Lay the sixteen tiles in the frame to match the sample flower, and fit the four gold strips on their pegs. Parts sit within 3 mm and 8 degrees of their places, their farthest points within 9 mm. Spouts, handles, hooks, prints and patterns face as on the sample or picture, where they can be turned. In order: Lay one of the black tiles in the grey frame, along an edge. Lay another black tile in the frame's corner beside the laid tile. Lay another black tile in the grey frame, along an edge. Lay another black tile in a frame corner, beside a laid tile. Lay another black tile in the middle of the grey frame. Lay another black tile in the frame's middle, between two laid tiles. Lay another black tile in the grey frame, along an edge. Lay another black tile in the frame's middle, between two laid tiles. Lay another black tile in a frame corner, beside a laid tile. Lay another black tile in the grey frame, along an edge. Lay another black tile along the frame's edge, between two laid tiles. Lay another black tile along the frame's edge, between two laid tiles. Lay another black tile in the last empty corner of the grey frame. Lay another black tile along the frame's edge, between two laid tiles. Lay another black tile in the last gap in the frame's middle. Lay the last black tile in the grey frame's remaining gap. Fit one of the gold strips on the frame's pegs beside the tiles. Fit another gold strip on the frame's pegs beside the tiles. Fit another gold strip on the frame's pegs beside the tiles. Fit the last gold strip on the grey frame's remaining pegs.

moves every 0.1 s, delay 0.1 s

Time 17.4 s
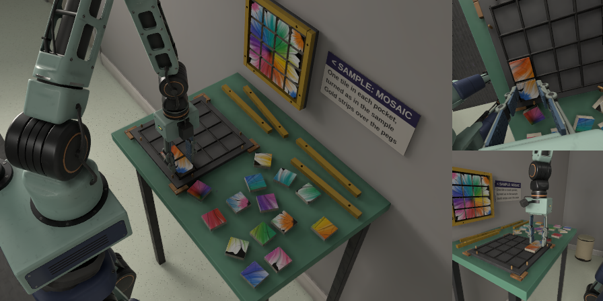C548 R471744460500600499580501559046e449590452

R500500500500500500510
R500500500500500500508
hold
hold
hold
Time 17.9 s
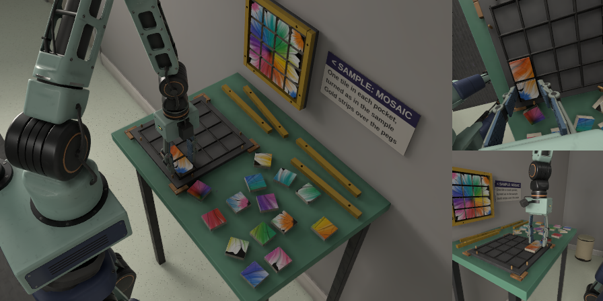C548 R471744460500600499580501559054e449590452

R500496500
R501492499
R503489495500499500500
R507488489500497500500
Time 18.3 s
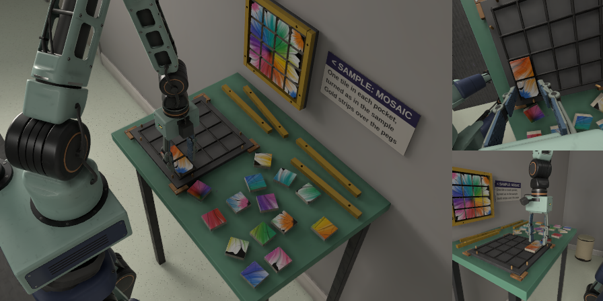C548 R472741459500600499580501560054e447588451

R513489478500493500500
R519491468500491500500
R525494459500488500500
R529497452500486500500
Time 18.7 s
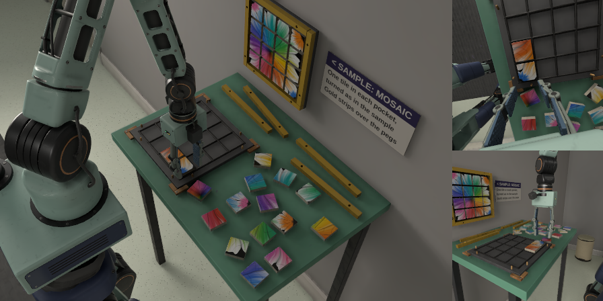C548 R480737446500600499571501570054e456583440

R529499450500486500500
R529500450500486500500
R530500451500486500500
R531500450500486500500
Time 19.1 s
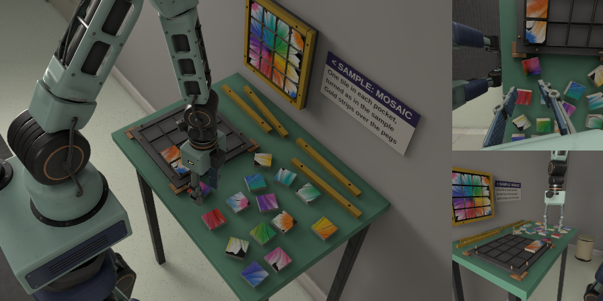C548 R492737424500600500555500584054e473582422

R530501450500486500500
R528502451499486500500
R524504459499489499500
R519506468500491499500
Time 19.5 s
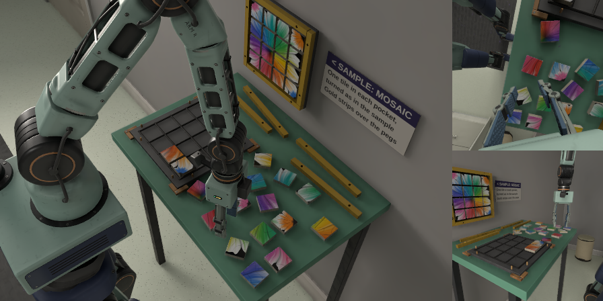C548 R505738402500600500535500594054e482583406

R513509479500494500500
R507511489499497500500
R503508496
hold
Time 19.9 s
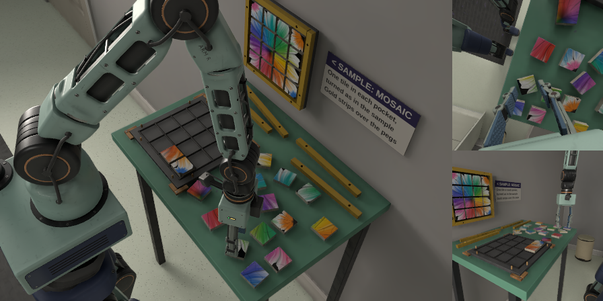C548 R508742397500600499531501595054e487587401

hold
R500500500
hold
hold
R500507500
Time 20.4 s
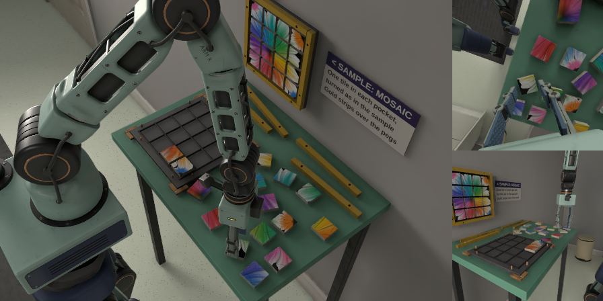C548 R508742397500600499531501595054e487587401

R500514500
R500514500501500500500
R500509500
R500504499
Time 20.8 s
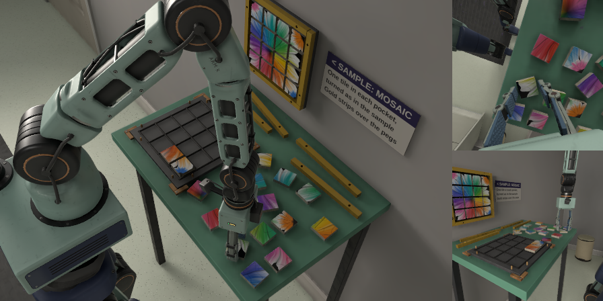C548 R508747397500600500531500595054e491591399

hold
hold
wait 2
R500500500500500500460
R500500500500500500460
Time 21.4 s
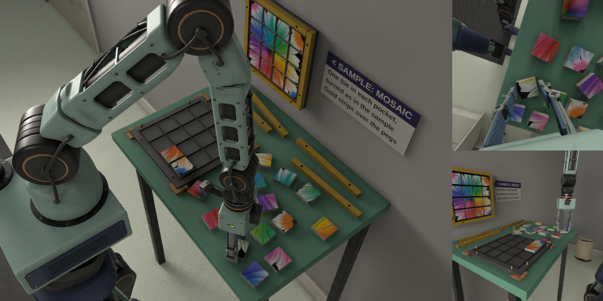C548 R508747397500600500531500595054e492591399

R500500500500500500460
R500500500500500500460
R500500500500500500490
R500500500500500500490
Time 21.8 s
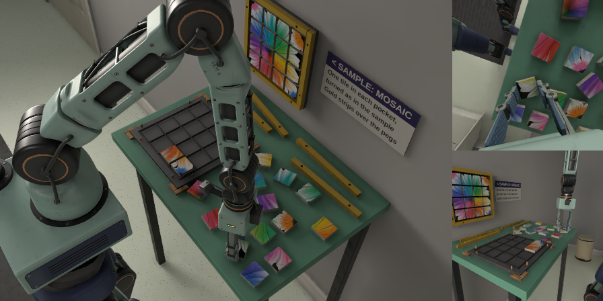C548 R508747397500600500531500595046e492591398

R500499500500500500490
R500495500
R500489501
R499484507500498500500
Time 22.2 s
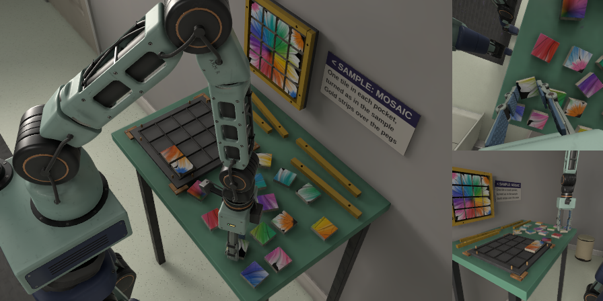C548 R508744398500600500531500595046e490589399

R498482515500495500500
R494484527499490500500
R492488539499486500500
R491492551500482500500
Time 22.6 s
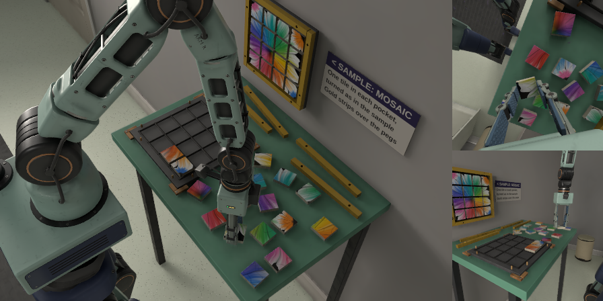C548 R506738409501600500518500598046e482584409

R490495558500479500500e481499541
R488498562500478500500e480502542
R488500563501478500500e480504538
R488500562501478500500e481506534
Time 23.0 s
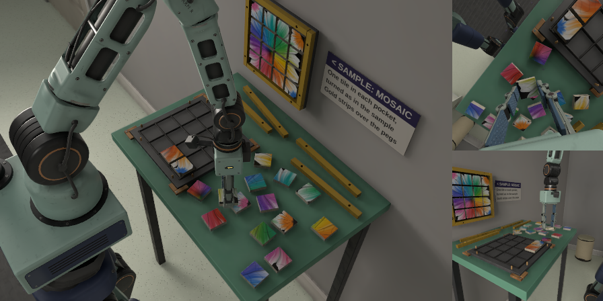C548 R501737438501600500481500598046e473584427

R488500561501479500500
R488500561501479500500
R489501560501479500500
R490502551500482500500
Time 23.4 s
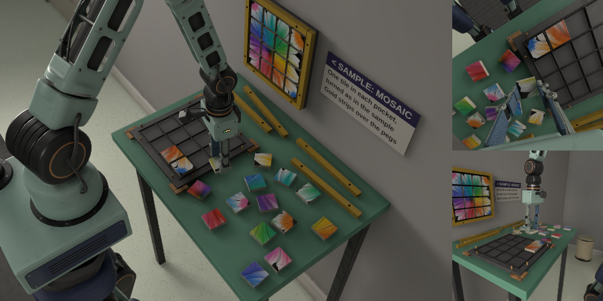C548 R497737462501600500454500589046e465588441

R492503539500486500500
R495505525501491500500
R498506513501495500500
R500504506
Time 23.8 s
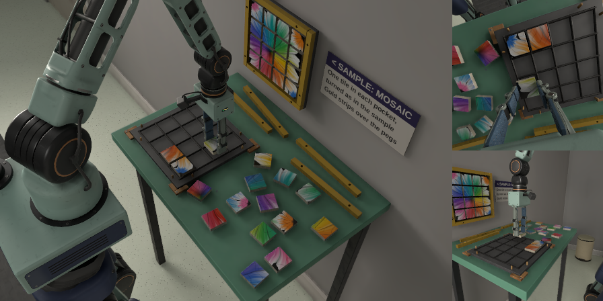C548 R494740474501600499441501581046e463592447

hold
R500500500
hold
hold
R500503499
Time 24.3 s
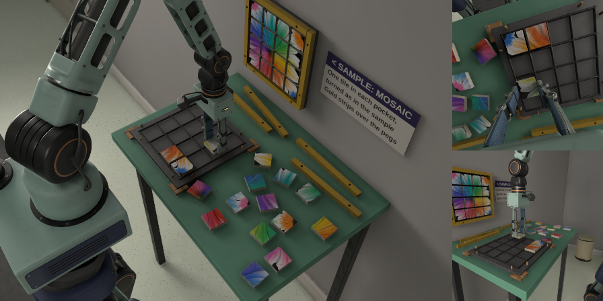C548 R494740475501600500441500581046e463592447

R499507499501500500500
R499509500
R500509500
R501506500
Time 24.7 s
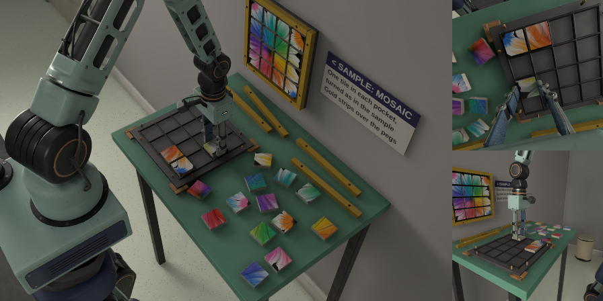C548 R494744474501600501441500581046e465595448

R500504499
hold
hold
hold
R500501500500500500510
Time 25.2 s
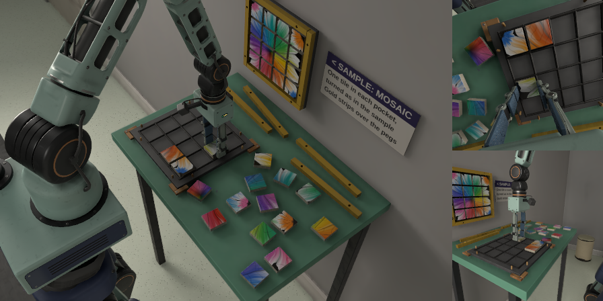C548 R494744474501600501441500581046e466595448

R500501500500500500508
hold
hold
R500499500
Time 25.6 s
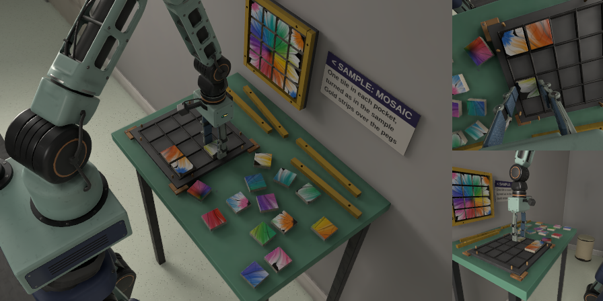C548 R494745474501600501441500581054e466595449

R500495500
R501492499
R504489495
R508488489500499500500
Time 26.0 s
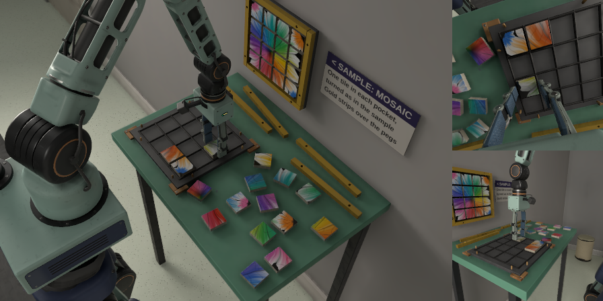C548 R494742474501600501441500581054e465593447

R515489479
R522492470500499500500
R530494461500498500500
R533497455499498500500
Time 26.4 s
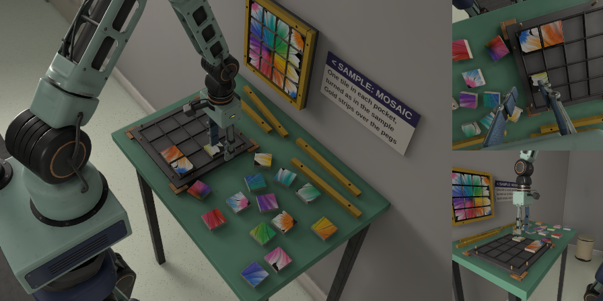C548 R502738463501600501440500580054e471589437

R534499453499498500500
R534500453500498500500
R535500453500498500500
R535500452499498500500
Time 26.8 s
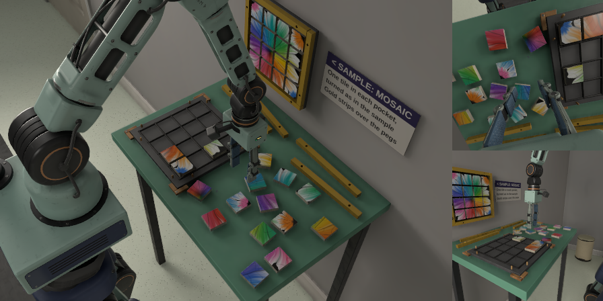C548 R517738442501600501437500578054e482589423

R534501453499498500500
R533502455500498500500
R529504460500498500500
R522505469
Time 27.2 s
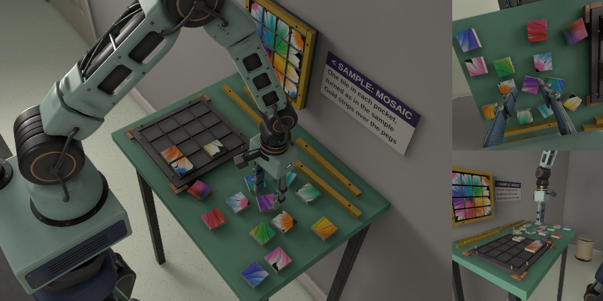C548 R531738422500600500435500576054e490592410

R514508481499499499500
R508510489
R504507496
R501503499
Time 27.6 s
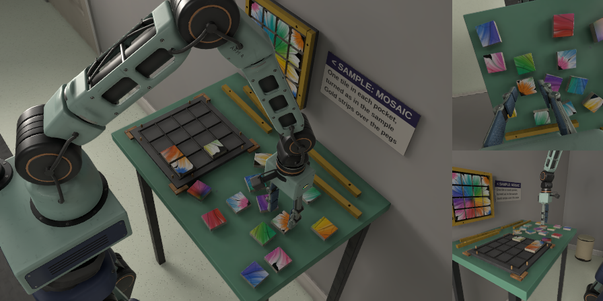C548 R537742414500600500434500575054e494595407

hold
hold
hold
R500507500
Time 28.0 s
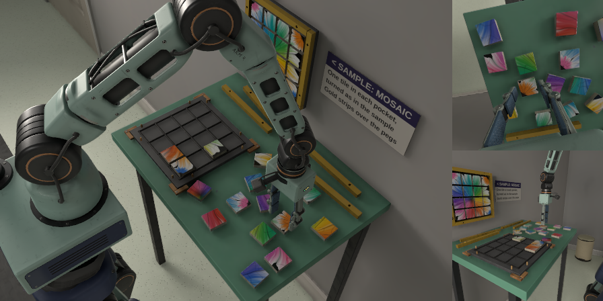C548 R537742414500600500434501575054e494595407

R500514500
R500514500
R500509500
R500504500
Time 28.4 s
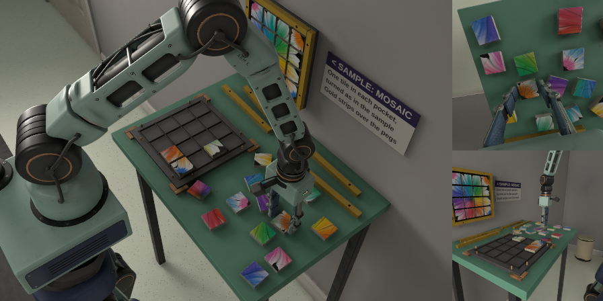C548 R537747414500600500434501575054e497599407

hold
hold
hold
R500500500500500500460
R500500500500500500460
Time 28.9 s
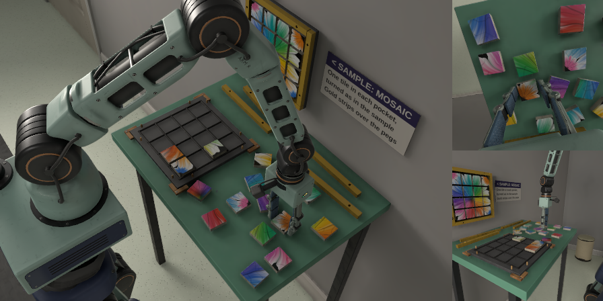C548 R537747414501600500434501575054e497599407

R500500500500500500460
R500500500500500500460
R500500500500500500490
R500500500500500500490
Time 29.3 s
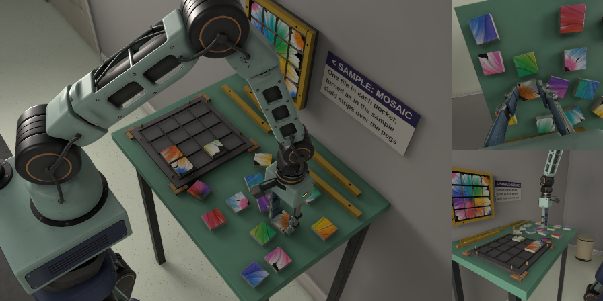C548 R537747414501600500434501575046e497599408

R500497500500500500490
R500492500
R499486503
R496482509
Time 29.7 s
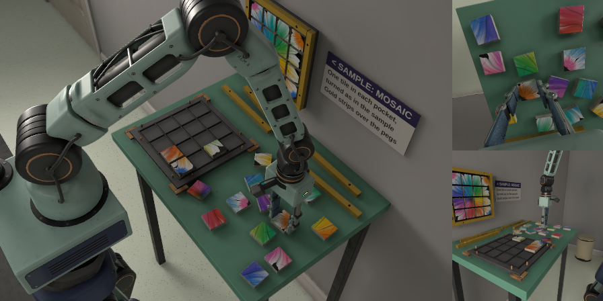C548 R536745414500600500434501575046e495597407

R491482518
R485485529500501500500
R480490540500502500500
R477494548500502501500
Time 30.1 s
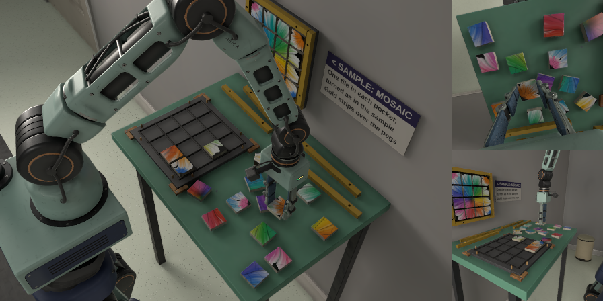C548 R531738427501600500435501576046e488592415

R474497552500502501500
R474498553500502500500
R473499553501502500500
R473500554501502500500
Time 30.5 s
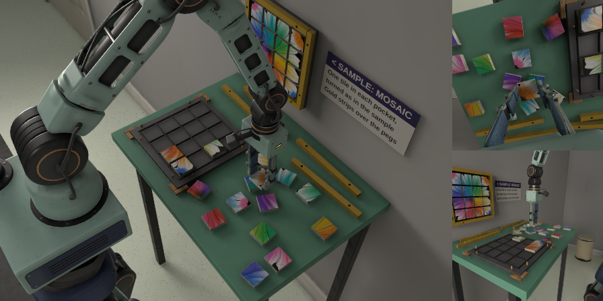C548 R521737447501600499437501578046e480591430

R474501553501502500500
R473501554501502500500
R475501549501502500500
R480502539
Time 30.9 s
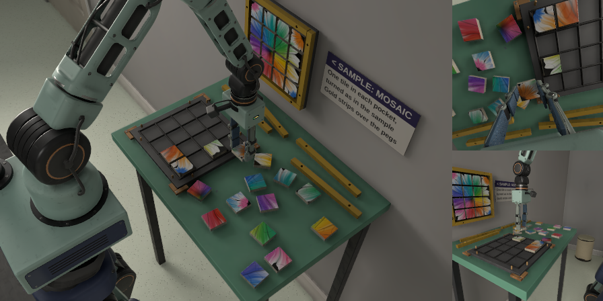C548 R509737471501600500439500580046e471594443

R486504527500501501500
R492506517
R497505508501501500500
R499502502
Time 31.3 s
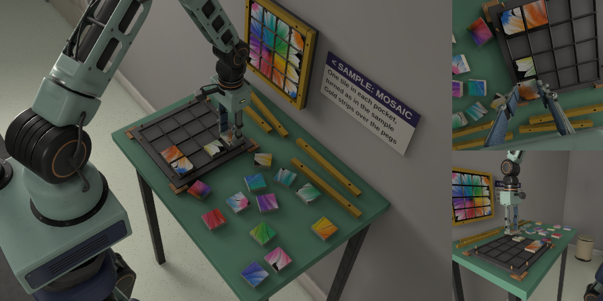C548 R504740482500600500441500580046e468597448

hold
R500500500
hold
hold
hold
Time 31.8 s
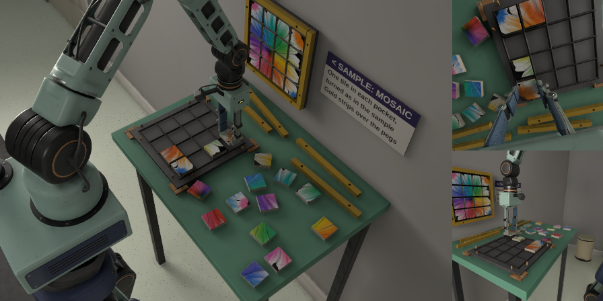C548 R504740482500600501441500581046e468597448

R500504499499499500500
R500508499
R500509500
R500507501500500499500
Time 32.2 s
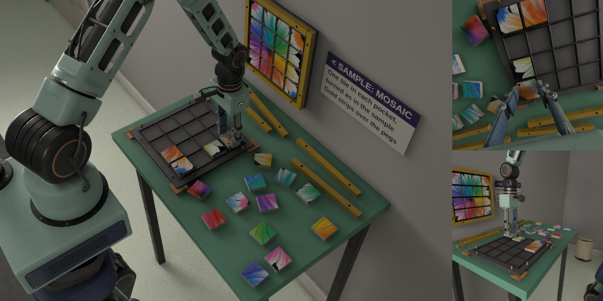C548 R504743482500600499440501580046e469599449

R500506500
R500504500
hold
hold
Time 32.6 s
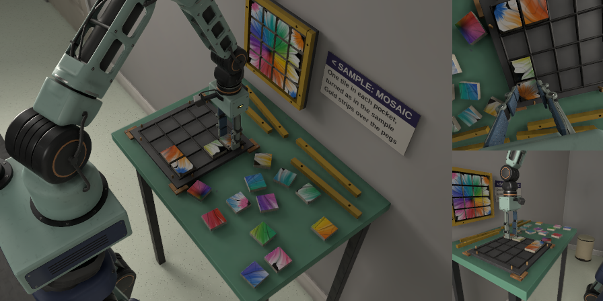C548 R504745482501600499440501580046e469600450

R500500500500500500510
R500500500500500500508
hold
hold
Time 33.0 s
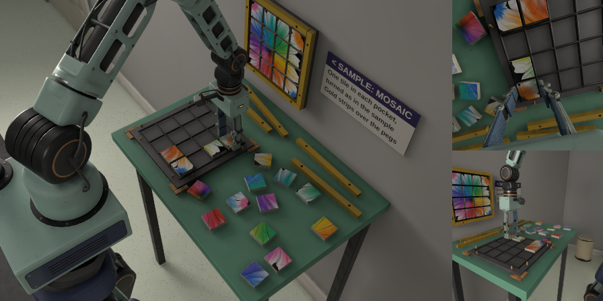C548 R504745482501600499440501580054e469600450

hold
R500496500
R500492499
R502489495500502500500e495492497
R505489490500503500500
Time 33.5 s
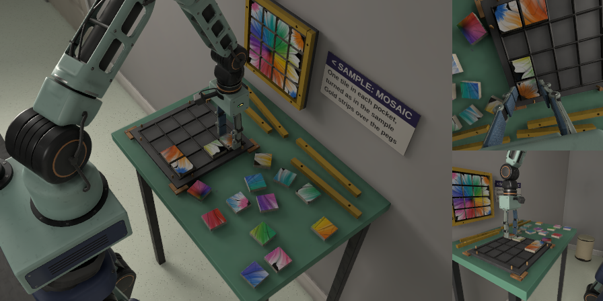C548 R504742481501600500441501580054e468598449

R510489482500505500500
R514491473500508500500
R518495465500511500500
R521497460500512500500
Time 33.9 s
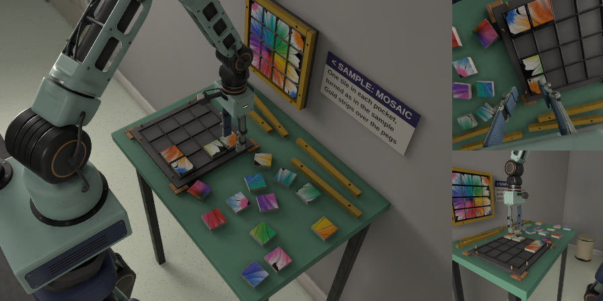C548 R510738470501600500451501587054e471594443

R522499457500512501500
R522501459500512500500
R519504464500511500500
R514506473500508500500
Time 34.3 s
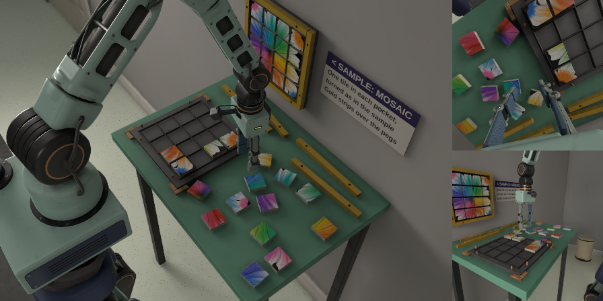C548 R518738454501600500465500594054e478592434

R508509482500505500500
R504511491499503500500
R502507496
R501503499
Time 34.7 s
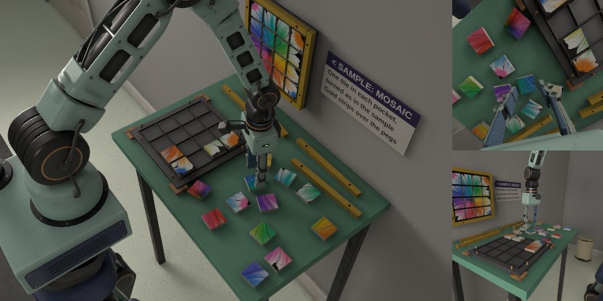C548 R521742447500600500472500596054e481595433

hold
hold
hold
R500507500
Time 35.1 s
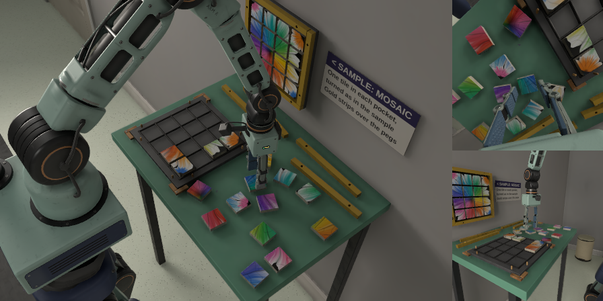C548 R522742447501600499472501596054e482595433

R500513500501500500500
R500513500
R500509500
R500504500
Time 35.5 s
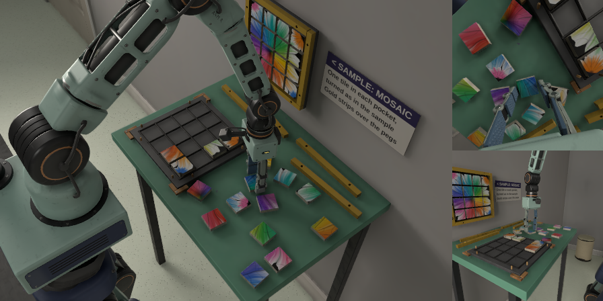C548 R521747447500600500472500596054e484598433

hold
hold
R500500500
R500500500500500500460
R500500500500500500460
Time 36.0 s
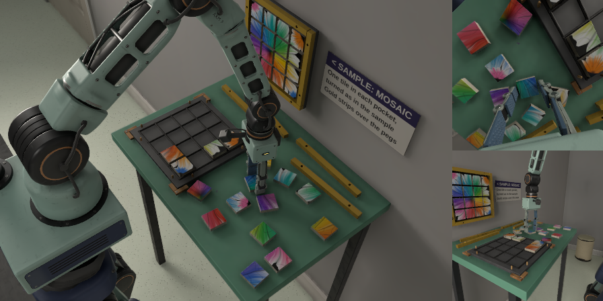C548 R522747447500600500472500596054e485599433

R500500500500500500460
R500500500500500500490
R500500500500500500490
R500500500500500500490
